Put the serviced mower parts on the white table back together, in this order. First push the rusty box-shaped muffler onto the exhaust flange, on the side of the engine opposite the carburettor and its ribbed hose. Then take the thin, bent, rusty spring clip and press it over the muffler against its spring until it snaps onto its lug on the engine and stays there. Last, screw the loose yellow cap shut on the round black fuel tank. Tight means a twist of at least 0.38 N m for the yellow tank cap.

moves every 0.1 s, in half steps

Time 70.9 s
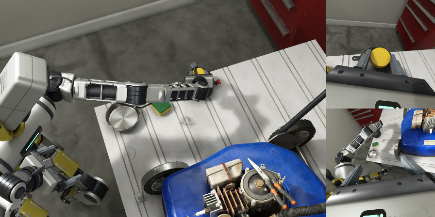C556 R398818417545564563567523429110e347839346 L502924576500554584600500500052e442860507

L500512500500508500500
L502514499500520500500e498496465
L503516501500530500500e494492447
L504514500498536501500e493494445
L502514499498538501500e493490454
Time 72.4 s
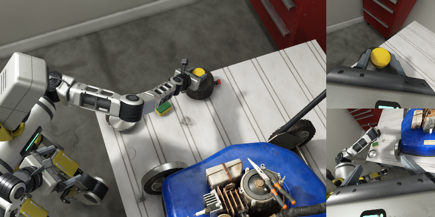C556 R398818417545564563567523429110e347839347 L503924575552553567579500439052e439858488

L501514497499540503500
L501514497499542503500e496540504
L501514497499542503500e496542511
L501514497499540503500
L501514497499540503500
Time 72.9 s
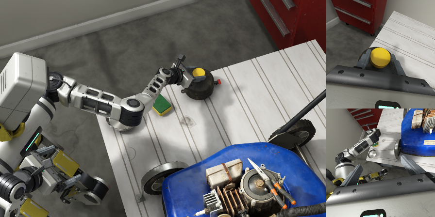C556 R398818417545564563567523429110e347839347 L504924575573554543551500414052e438866490

L501514497501540502500
L500514496501540502500
L500514496499542503500
L500514496499542503500
L498514496501542502500
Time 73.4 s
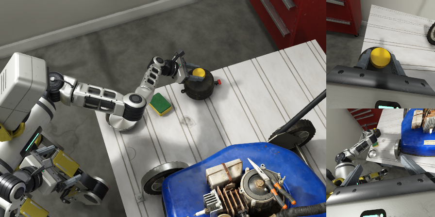C556 R398818417545564563567523429110e347839347 L504924574583553514516500401052e439872501

L498514496501542502500
L498514496501540502500
L498514496501540502500
L498514496501542502500
L498514496501542502500
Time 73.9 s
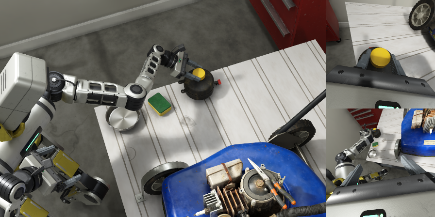C556 R398818417545564563567523429110e347839347 L504924573583553482479500402052e438877516

L498514496501542502500
L498514496501540502500
L498514496501540502500
L498514496501542502500
L496514497501540502500
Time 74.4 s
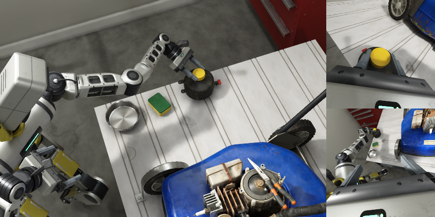C556 R397818417545564563567523429110e347839347 L504925572571553453444500417052e434879536

L496514497501524502500
hold
L499514498504502503500
hold
hold
L497510499502502504515
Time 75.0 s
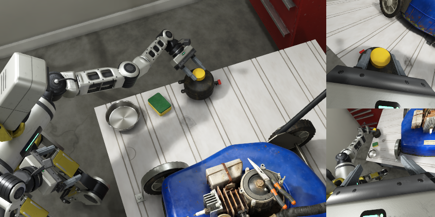C556 R398818417545564563567523429110e347839347 L504925572565553446436500423052e431878542

L500506500502498504500
L504498503502478499500
L504494503502458499500
L504496500500448500500
L504498503500438500500
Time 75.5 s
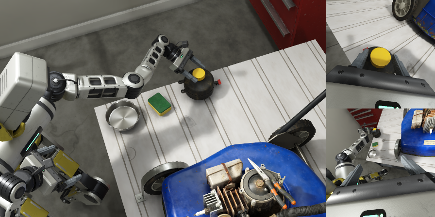C556 R398818418545564563567523429110e347839347 L504925573578554469463500407067e438878521

L502500504500428500500
L502500504500424500500
L501502506501422502500
L499502507501422502500e501456403
L499500507500424500500
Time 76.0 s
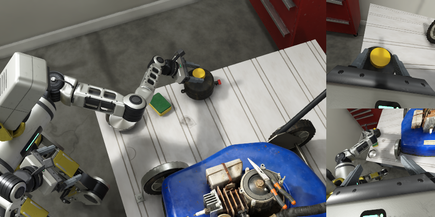C556 R398818418545564563567523429110e347839347 L504925574581554521525500403067e439871497

L498500505500424500500
L498502505500422500500
L498500505500422500500
L497500504500422500500
L497500504500422500500
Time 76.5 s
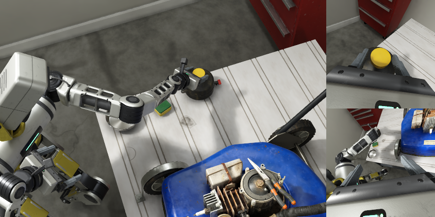C556 R398818417545564563567523429110e347839347 L503925576549554569582500442067e439857489

L496500502501426502500
L495498503501436502500
L493500504500444500500
L492500502500452500500e503548559
L496502500498472501500e499538538
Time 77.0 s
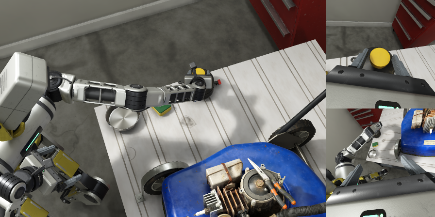C556 R398818418545564563567523429110e347839346 L502925576504554584600500496067e442861503

L499502498498490501500
hold
hold
hold
hold
L500500500500500500460
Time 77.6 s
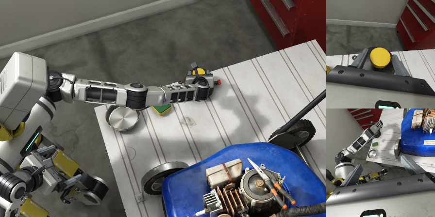C556 R398818417545564563567523429110e347839346 L502925576500554584600500500067e442863505

L500500500500500500460
L500500500500500500460
L500500500500500500490
L500500500500500500490
L500500500500500500490
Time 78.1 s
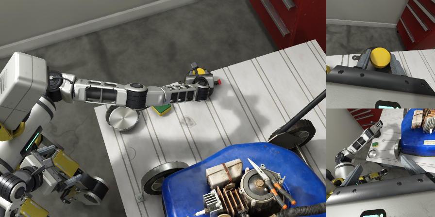C556 R398818418545564563567523429110e347839346 L502925576500554584600500500052e442863505

hold
hold
hold
hold
L500506500500504500500
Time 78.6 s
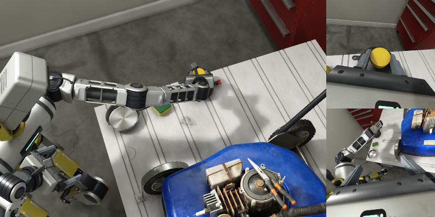C556 R398818417545564563567523429110e347839346 L502925576500554584600500499052e442863505

L500512500500508500500
L502514499500518500500e496498466
L502512499500528500500e494492447
L502512499500536500500e493486445
L502512499500540500500e494482456
